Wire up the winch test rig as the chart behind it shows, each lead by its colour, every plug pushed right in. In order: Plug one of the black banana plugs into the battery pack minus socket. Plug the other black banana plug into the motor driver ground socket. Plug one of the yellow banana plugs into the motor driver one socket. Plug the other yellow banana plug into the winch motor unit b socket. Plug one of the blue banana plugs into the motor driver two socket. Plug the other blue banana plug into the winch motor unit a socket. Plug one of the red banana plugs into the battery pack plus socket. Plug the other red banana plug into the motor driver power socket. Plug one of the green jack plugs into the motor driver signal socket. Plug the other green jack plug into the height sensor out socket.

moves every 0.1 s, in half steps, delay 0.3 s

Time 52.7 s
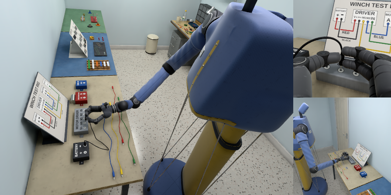C540 R432733458412509454454497589002t500486659i515508661m485512662e574687575

R496506496502502496500
R496506496502500496500
R496506496502500496500
R494504494502500496500
R496504494
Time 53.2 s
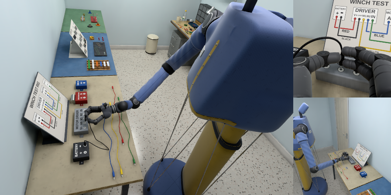C540 R431735458412511455454497589002t500486659i515508661m485512662e573687575

R496502496500500498500
R500502496
R500502496
R500502496
R500502498
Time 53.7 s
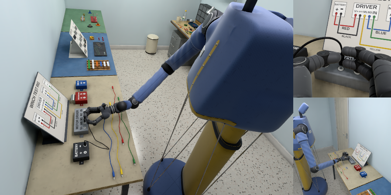C540 R429736457412513455454498589002t500486659i515508661m485512662e572687574

R502504498
R502506498
R502504498
hold
R502502498
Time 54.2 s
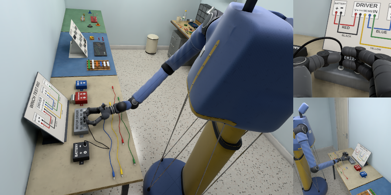C540 R429738457412513455454498589002t500486659i515508661m485512661e572687573

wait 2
R502504498
R502508498
R504512498
R504510498
R504514500
R504516500
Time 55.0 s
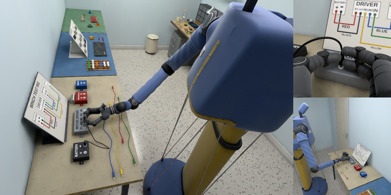C540 R429739457412513455454498589002t500486659i515508661m485512661e572688573

R504520500
R504522498
R504518500
hold
R504518500
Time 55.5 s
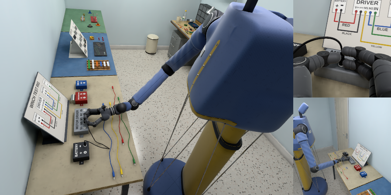C540 R429740457412513455454498589002t500486659i515508661m485512662e572688572

hold
hold
R504510500t500515491i500487492
R504504500t500508495i500495495m500492495
Rt500499499i500505498m500502498
Rt500495500i500509499m500505498
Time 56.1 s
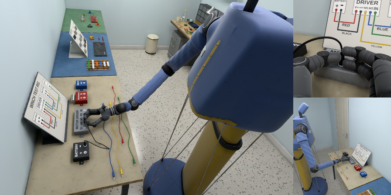C540 R429740457412513455454498589002t500486659i515508661m485512662e572689572

R506502500t500494501i500509500m500506499
Rm500506500
Rt500498500i500502500m500505500
R504496500t500497500i500503500m500506500
R518482507t500495500i500504500m500508500
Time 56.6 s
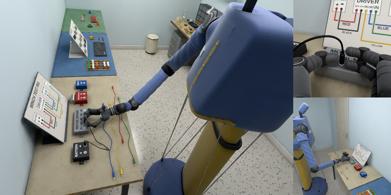C540 R429741457412514455454498589014t500481659i515518660m485517660e573689572

R537466514t500496500i500504500m500505500
R563448516506494502500m500501500e528470560
R581440507512486505500m500498500e525454577
R584446491529470512500e500434588
R576458469545452517500
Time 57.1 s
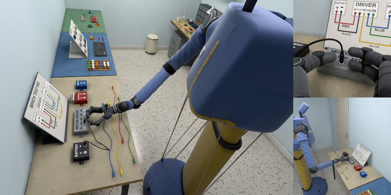C540 R437735460412514454453497588024t500476659i515522660m485525660e577686579

R563472456554442525500
R557482446556436529500
R552488441554434535500
R548490439552432537500e407426524
R546496435551430541500e396430509
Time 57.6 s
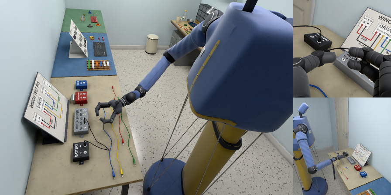C540 R456726452432524430428458555024t500476659i515522660m485523660e570668598

R540498433549430543500e389436493
R538500431547428545500e386440479
R538498431545428547500e382440467
R538498431543426549500e377438456
R538498431541426549500e372436442
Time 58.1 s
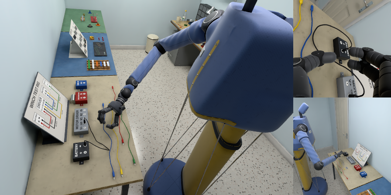C540 R468726435468540415440421485024t500476659i515522660m485523660e546653598

R536498432539424552500e369432428
R538500431537424552500e368428414
R538498429535422550500
R538498431535422550500
R538500433535422548500
